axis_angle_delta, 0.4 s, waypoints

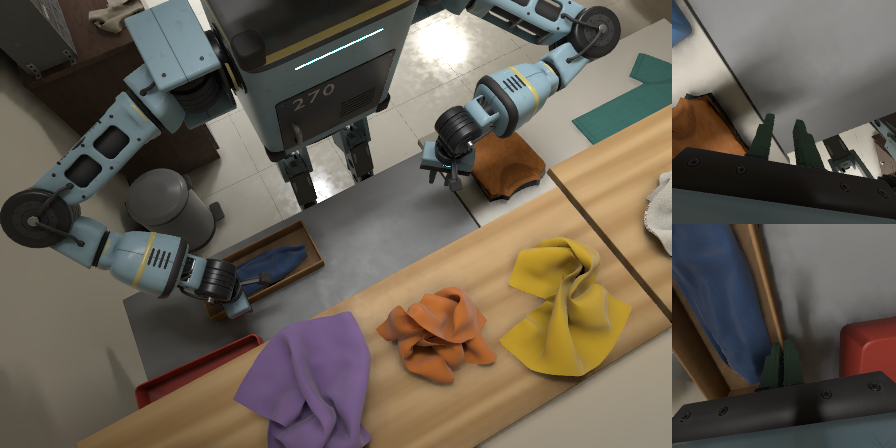R 297 -389 49, 0 0 -100, 100 -1 0, 3. L 283 171 131, 0 0 -100, -65 -76 0, 26. Base. Camera 610 -234 1045, -35 13 -93, 47 88 -6

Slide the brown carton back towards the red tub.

right position: -0.3 -12.8 0.0; rotation: 0.16 -0.12 0.98 0.1; gripper: 0.4
left position: 0.0 0.0 0.0
base: 0.0 0.0 0.0
